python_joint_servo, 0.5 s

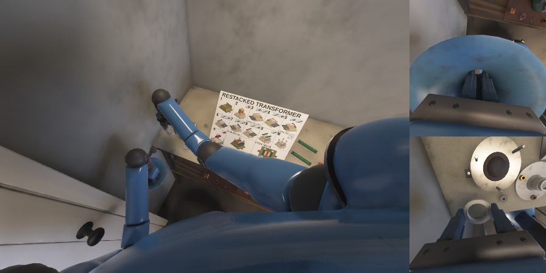R joints -23 40 64 0 -104 -117, 615 9 117, 0 0 -100, -64 -77 0, 57. L joints -12 -3 116 0 -113 151, 400 146 53, 0 0 -100, -65 -76 0, 13. Torso joints 706. Base. Head -17 57. Camera 97 -19 798, 52 -16 -84, -30 -96 0
right.servo_j([-0.398, 0.707, 1.113, -0.004, -1.821, -2.050])
right.gripper.move(0.057)
left.servo_j([-0.214, -0.044, 2.019, 0.002, -1.975, 2.644])
left.gripper.move(0.013)
torso.move(0.706)
base.move(0.000, 0.000, 0.000)
head.move(-0.301, 0.999)

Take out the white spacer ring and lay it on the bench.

right.servo_j([-0.429, 0.713, 0.892, -0.001, -1.605, -2.017])
right.gripper.move(0.055)
left.servo_j([-0.212, -0.045, 2.021, 0.004, -1.975, 2.642])
left.gripper.move(0.018)
